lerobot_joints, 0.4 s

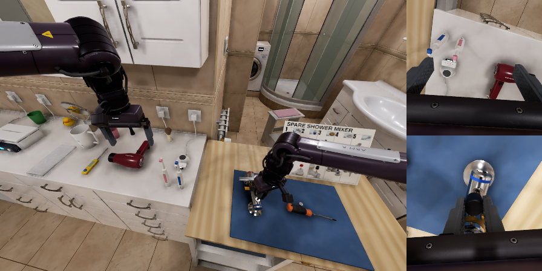R joints 92 53 -112 105 -70 -4 125, 446 -250 129, 0 0 -100, -28 96 0, 22. L joints 144 35 -133 101 -76 39 144, 486 225 401, 0 0 -100, 0 100 0, 110. Torso joints 833. Base. Camera 140 0 732, 75 0 -66, 0 -100 0
{"right_j1.pos": 92.1, "right_j2.pos": 52.7, "right_j3.pos": -112.1, "right_j4.pos": 104.8, "right_j5.pos": -69.8, "right_j6.pos": -4.3, "right_j7.pos": 124.8, "right_grip.pos": 20, "left_j1.pos": 143.7, "left_j2.pos": 35.2, "left_j3.pos": -133.0, "left_j4.pos": 100.7, "left_j5.pos": -76.0, "left_j6.pos": 39.3, "left_j7.pos": 143.9, "left_grip.pos": 100, "t1.pos": 833.2, "forward.pos": 0.0, "left.pos": 0.0, "turn_left.pos": 0.0}

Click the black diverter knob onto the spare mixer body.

{"right_j1.pos": 90.6, "right_j2.pos": 50.7, "right_j3.pos": -112.3, "right_j4.pos": 103.2, "right_j5.pos": -68.4, "right_j6.pos": -4.8, "right_j7.pos": 125.1, "right_grip.pos": 0, "left_j1.pos": 143.7, "left_j2.pos": 35.3, "left_j3.pos": -133.0, "left_j4.pos": 100.8, "left_j5.pos": -76.1, "left_j6.pos": 39.3, "left_j7.pos": 143.9, "left_grip.pos": 100, "t1.pos": 832.9, "forward.pos": -0.2, "left.pos": -0.2, "turn_left.pos": 0.0}
